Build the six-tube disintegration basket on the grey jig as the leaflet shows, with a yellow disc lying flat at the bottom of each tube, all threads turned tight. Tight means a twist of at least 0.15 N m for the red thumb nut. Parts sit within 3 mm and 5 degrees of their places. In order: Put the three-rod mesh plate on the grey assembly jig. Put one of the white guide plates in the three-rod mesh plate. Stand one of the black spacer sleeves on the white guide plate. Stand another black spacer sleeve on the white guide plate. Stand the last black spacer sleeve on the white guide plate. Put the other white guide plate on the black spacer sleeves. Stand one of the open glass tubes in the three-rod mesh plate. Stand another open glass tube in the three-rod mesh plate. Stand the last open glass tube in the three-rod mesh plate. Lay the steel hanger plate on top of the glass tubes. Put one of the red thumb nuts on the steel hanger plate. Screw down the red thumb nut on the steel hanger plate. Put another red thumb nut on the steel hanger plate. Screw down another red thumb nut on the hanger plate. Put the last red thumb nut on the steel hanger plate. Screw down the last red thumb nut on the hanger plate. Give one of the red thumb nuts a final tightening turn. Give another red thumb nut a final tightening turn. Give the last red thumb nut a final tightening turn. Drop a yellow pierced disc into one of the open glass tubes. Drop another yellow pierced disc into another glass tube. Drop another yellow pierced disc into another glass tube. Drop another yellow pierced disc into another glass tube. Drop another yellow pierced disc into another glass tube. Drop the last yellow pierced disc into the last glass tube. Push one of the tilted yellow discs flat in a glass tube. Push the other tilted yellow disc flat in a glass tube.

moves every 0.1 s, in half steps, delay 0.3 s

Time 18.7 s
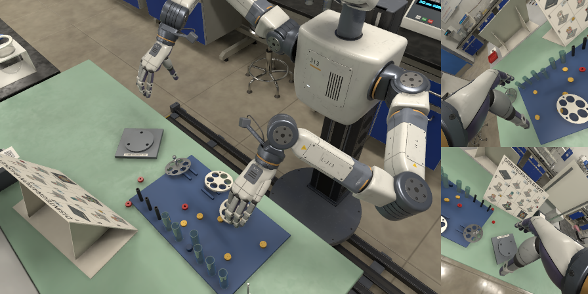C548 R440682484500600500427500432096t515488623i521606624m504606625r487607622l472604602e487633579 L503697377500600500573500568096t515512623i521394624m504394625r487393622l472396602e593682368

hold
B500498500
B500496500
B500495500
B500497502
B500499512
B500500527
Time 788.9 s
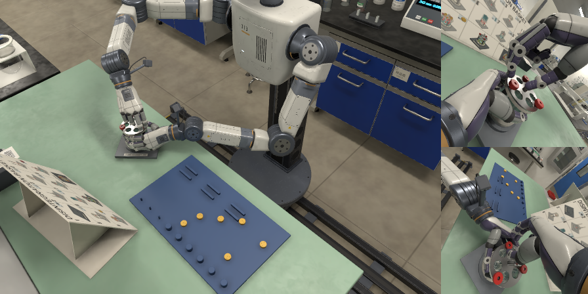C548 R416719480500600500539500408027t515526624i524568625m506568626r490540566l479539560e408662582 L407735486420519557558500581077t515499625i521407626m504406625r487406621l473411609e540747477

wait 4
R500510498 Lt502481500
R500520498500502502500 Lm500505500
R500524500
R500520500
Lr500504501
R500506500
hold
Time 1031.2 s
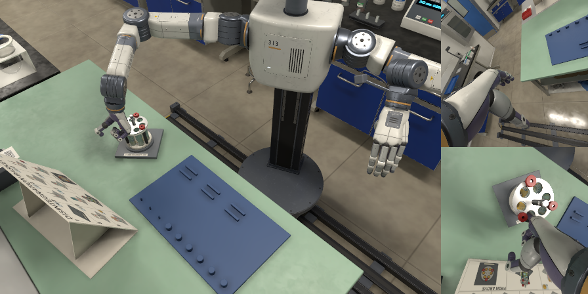C548 R386726468434565462558576528062t515517607i527647592m505541564r490538559l479538554e414667555 L591690407500600500538500593096t515512623i521395624m504393625r487394622l472395602e672677454

hold
hold
Ri498498502
Ri498496505
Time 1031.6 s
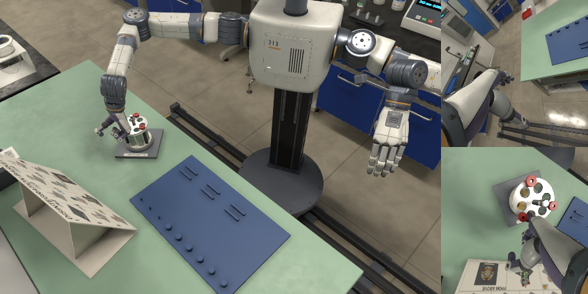C548 R386726468434565462558576528062t515517607i527648592m505541564r490538559l479538554e414667555 L591690407500600500538500593096t515512623i521395624m504393625r487394622l472395602e672677454

hold
Ri499496505
Ri499496505
Ri500496505
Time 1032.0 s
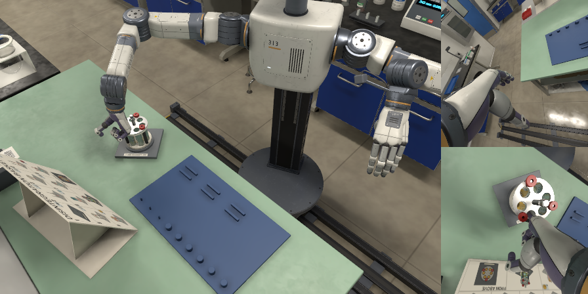C548 R386726468434565462558576528062t515517607i527647592m505541564r490538559l479538554e414667555 L591690407500600500538500593096t515512623i521395624m504393625r487394622l472395602e672677454

hold
hold
Ri499496505
Ri498496505
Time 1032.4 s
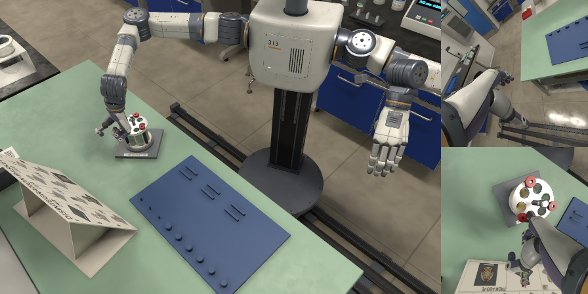C548 R386726468434565462559576528061t515517607i527646594m505541564r490538559l479538554e414667555 L591690407500600500538500593096t515512623i521395624m504393625r487394622l472395602e672677454

hold
hold
Ri498497504
Ri498497503
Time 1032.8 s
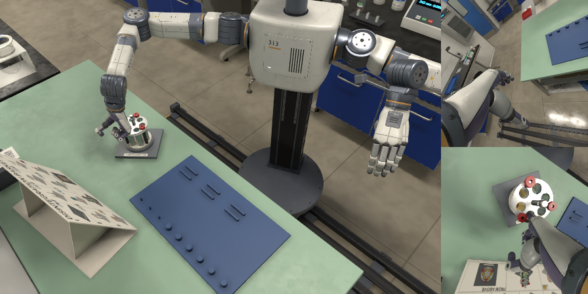C548 R386726468434565462559576528061t515517607i527645595m505541564r490538559l479538554e414667555 L591690407500600500538500593096t515512623i521395624m504393625r487394622l472395602e672677454

Ri498499501
Ri498501499
Ri498499501
hold
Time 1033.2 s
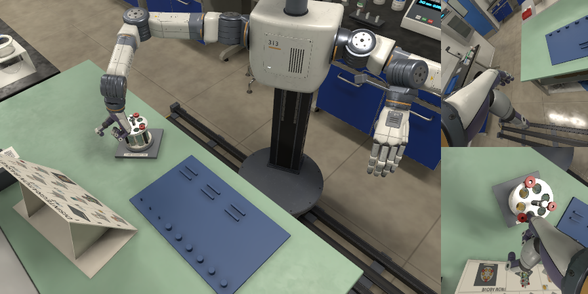C548 R386726468434565462559576528061t515517607i527645595m505541564r490538559l479538554e414667555 L591690407500600500538500593096t515512623i521395624m504393625r487394622l472395602e672677454

Ri499500501
Ri499497503
Ri500496505
hold
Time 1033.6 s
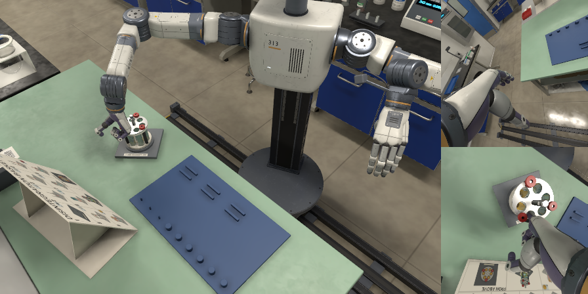C548 R386726468434565462559576528061t515517607i526646594m505541564r490538559l479538554e414667555 L591690407500600500538500593096t515512623i521395624m504393625r487394622l472395602e672677454

Ri500496505
Ri500496505
hold
Ri499496505
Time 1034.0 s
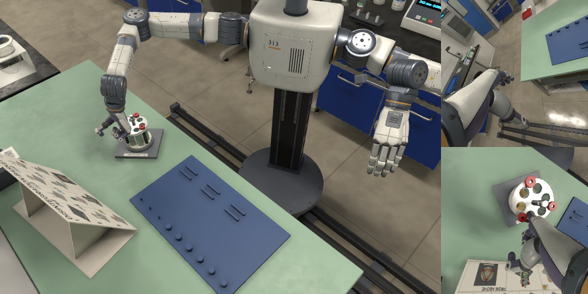C548 R386726468434565462559576528061t515517607i527645594m505541564r490538559l479538554e414667555 L591690407500600500538500593096t515512623i521395624m504393625r487394622l472395602e672677454

Ri498497504
Ri498498503
Ri498500500
Ri498502498
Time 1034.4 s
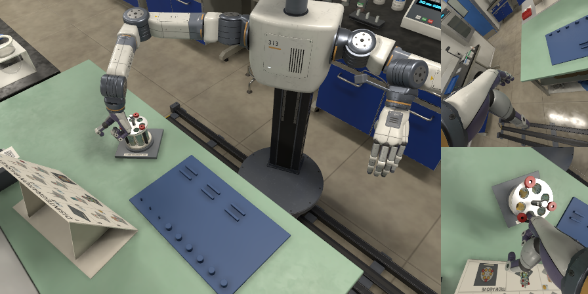C548 R386726468434565462559576528061t515517607i528645596m505541564r490538559l479538554e414667555 L591690407500600500538500593096t515512623i521395624m504393625r487394622l472395602e672677454

hold
Ri498502498
Ri499502498
Ri499502498
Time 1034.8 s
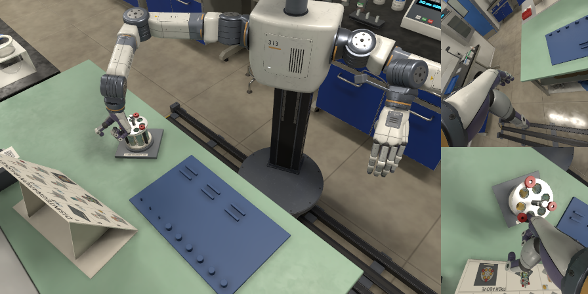C548 R386726468434565462559576528061t515517607i527645595m505541564r490538559l479538554e414667555 L591690407500600500538500593096t515512623i521395624m504393625r487394622l472395602e672677454

Ri500501498
hold
Ri501502498
Ri501502498
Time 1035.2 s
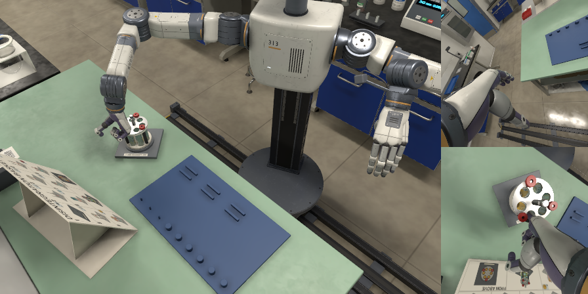C548 R386726468434565462558576528062t515517607i527647592m505541564r490538559l479538554e414667555 L591690407500600500538500593096t515512623i521395624m504393625r487394622l472395602e672677454

hold
Ri499501499
Ri499502498
Ri498502498
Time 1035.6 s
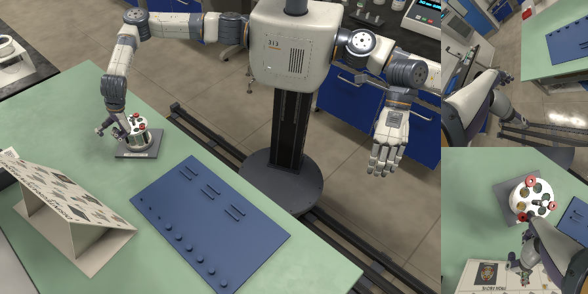C548 R386726468434565462558576528062t515517607i528648592m505541564r490538559l479538554e414667555 L591690407500600500538500593096t515512623i521395624m504393625r487394622l472395602e672677454

hold
Ri498501498
R500500500500500500500i498498502
R500498500i497496505
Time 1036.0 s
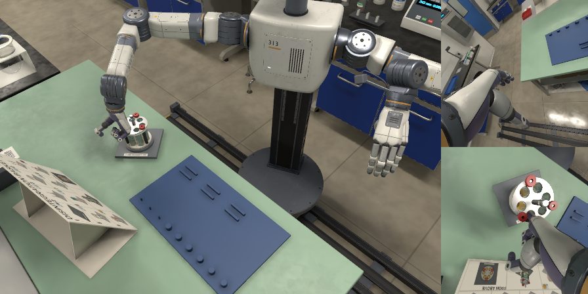C548 R386726468434565462558576528062t515517607i528648592m505541564r490538559l479538554e414667555 L591690407500600500538500593096t515512623i521395624m504393625r487394622l472395602e672677454

R502496498500500502500i498496505
R504494496502494502500i500497504
R506494492504488502500i502497504
R508496490506478500500
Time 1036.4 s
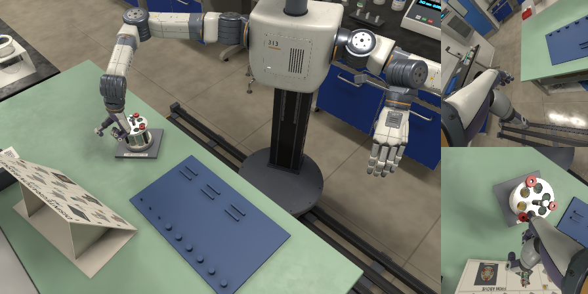C548 R386726468434565462559576528062t515517607i526646593m505541564r490538559l479538554e414667555 L591690407500600500538500593096t515512623i521395624m504393625r487394622l472395602e672677454

R511498486508470498500i501500500
R515500485506464496500
R517502485506464496500
R518504489504464496500
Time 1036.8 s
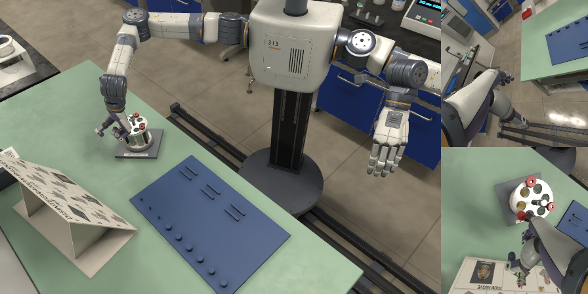C548 R387725466438566458555575537060t515517607i527643598m505541564r490538559l479538554e414666553 L591690407500600500538500593096t515512623i521395624m504393625r487394622l472395602e672677454

R518504489504464496500
R518504491504466496500
R516504491504470498500
R510506496502482498500
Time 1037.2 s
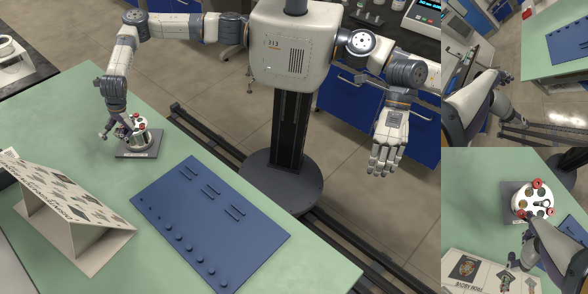C548 R391726463450569448547572550060t515517607i527643597m505541564r490538559l479538554e414666552 L591690407500600500538500593096t515512623i521395624m504393625r487394622l472395602e672677454

R504508498
Ri500501499
R500506500
Ri499501498
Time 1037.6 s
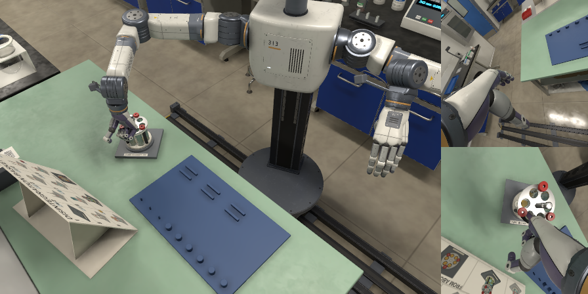C548 R394727461462571441538570560060t515517607i527643597m505541564r490538559l479538554e414667552 L591690407500600500538500593096t515512623i521395624m504393625r487394622l472395602e672677454

R500504502
hold
Ri500501499
Ri501499502
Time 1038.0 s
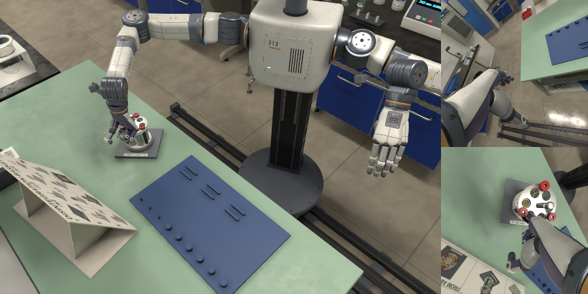C548 R394728461462571441538570560060t515517607i526643597m505541564r490538559l479538554e414667552 L591690407500600500538500593096t515512623i521395624m504393625r487394622l472395602e672677454

Ri501498502
Ri502498502
Ri502500501
Ri501499501
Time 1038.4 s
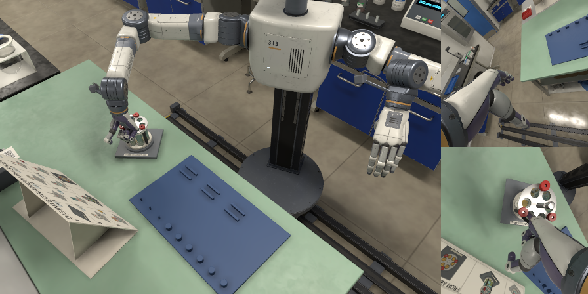C548 R394728462462571441538570560060t515517607i526643598m505541564r490538559l479538554e414667552 L591690407500600500538500593096t515512623i521395624m504393625r487394622l472395602e672677454

Ri500501499
Ri498502498
Ri497502497
Ri496502498
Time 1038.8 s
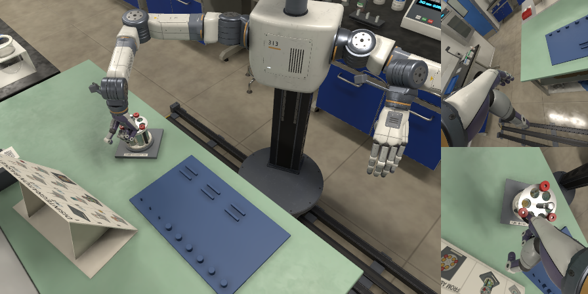C548 R394728462462571441538570560059t515517607i528641599m505541564r490538559l479538554e414667552 L591690407500600500538500593096t515512623i521395624m504393625r487394622l472395602e672677454

Ri497502498
Ri499502498
Ri501502498
Ri501498502
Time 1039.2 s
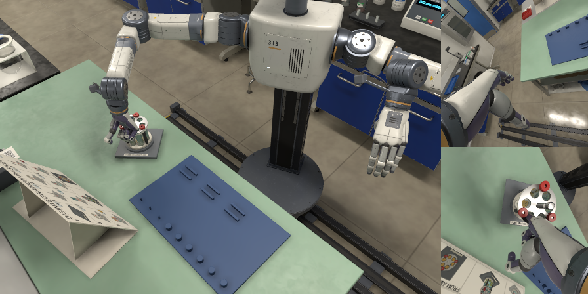C548 R394728462462571441538570560060t515517607i525643598m505541564r490538559l479538554e414667552 L591690407500600500538500593096t515512623i521395624m504393625r487394622l472395602e672677454

Ri501496505
Ri501496504
hold
Ri501498502
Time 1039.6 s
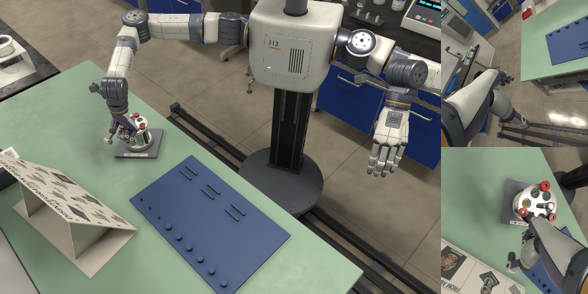C548 R394728462462571441538570560060t515517607i526642599m505541564r490538559l479538554e414667552 L591690407500600500538500593096t515512623i521395624m504393625r487394622l472395602e672677454

hold
Ri501497503
Ri501497503
Ri501497503
